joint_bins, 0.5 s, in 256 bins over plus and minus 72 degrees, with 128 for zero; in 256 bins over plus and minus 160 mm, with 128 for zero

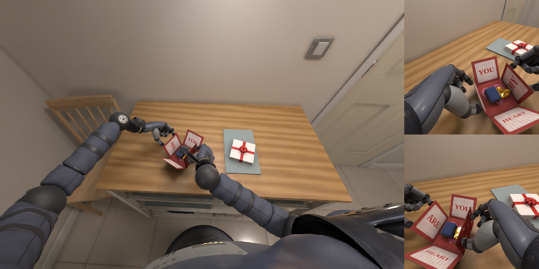R joints 5 15 -47 121 -27 -82 105, 459 -43 72, 44 45 -78, 71 -70 0, 31, tips 15 15 124, 15 79 125, 6 44 75, -10 40 66, -22 39 59. L joints 46 28 -51 74 89 -62 -11, 555 55 72, -39 -39 -83, -71 71 0, 30, tips 15 -15 124, 15 -78 125, 6 -44 74, -10 -40 66, -21 -39 60. Torso joints 731. Base. Head -12 52. Camera 124 -15 636, 61 -12 -78, -20 -98 0

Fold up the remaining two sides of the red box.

131 123 128 119 126 135 132 81 128 128 128 128 128 128 128 128 128 128 128 128 128 128 128 123 126 129 131 130 130 130 82 128 128 128 128 128 128 128 128 128 128 128 128 128 128 128 128 128 128 128 128 128
